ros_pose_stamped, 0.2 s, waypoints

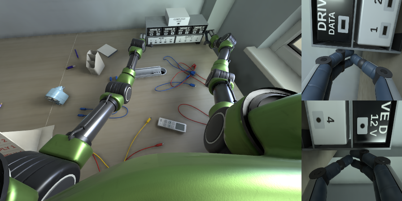R 848 -642 836, 100 1 0, 0 8 100, 0, tips 0 -6 142, 12 5 146, -12 4 145. L 914 -135 835, 95 -32 0, 0 0 -100, 0, tips 0 6 144, 12 -4 148, -12 -3 146. Base. Head -12 62. Camera 100 -15 1306, 46 -10 -89, -21 -98 0
right_pose: {position: {x: 0.8480, y: -0.6417, z: 0.8358}, orientation: {x: 0.475, y: 0.523, z: 0.483, w: 0.517}}
right_gripper: {position: 0.0000}
right_thumb: {thumb_x: 0.0000, thumb_y: -0.0064, thumb_z: 0.1421}
right_index: {index_x: 0.0115, index_y: 0.0049, index_z: 0.1455}
right_middle: {middle_x: -0.0115, middle_y: 0.0040, middle_z: 0.1449}
left_pose: {position: {x: 0.9139, y: -0.1348, z: 0.8347}, orientation: {x: -0.411, y: 0.577, z: -0.574, w: 0.411}}
left_gripper: {position: 0.0000}
left_thumb: {thumb_x: 0.0000, thumb_y: 0.0059, thumb_z: 0.1439}
left_index: {index_x: 0.0115, index_y: -0.0042, index_z: 0.1476}
left_middle: {middle_x: -0.0115, middle_y: -0.0028, middle_z: 0.1463}
base: {forward: 0.0000, left: 0.0000, turn_left: 0.000}
head: {pan: -0.211, tilt: 1.081}

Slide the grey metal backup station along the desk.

right_pose: {position: {x: 0.8468, y: -0.6507, z: 0.8291}, orientation: {x: 0.478, y: 0.520, z: 0.487, w: 0.515}}
right_thumb: {thumb_x: 0.0000, thumb_y: 0.0123, thumb_z: 0.1325}
right_index: {index_x: 0.0115, index_y: -0.0097, index_z: 0.1383}
right_middle: {middle_x: -0.0115, middle_y: -0.0094, middle_z: 0.1384}
left_pose: {position: {x: 0.9154, y: -0.1309, z: 0.8290}, orientation: {x: -0.402, y: 0.583, z: -0.579, w: 0.405}}
left_gripper: {position: 0.0003}
left_thumb: {thumb_x: 0.0000, thumb_y: 0.0048, thumb_z: 0.1439}
left_index: {index_x: 0.0115, index_y: -0.0014, index_z: 0.1457}
left_middle: {middle_x: -0.0115, middle_y: -0.0012, middle_z: 0.1452}
base: {forward: -0.0003, left: -0.0001, turn_left: -0.001}
head: {pan: -0.214, tilt: 1.080}
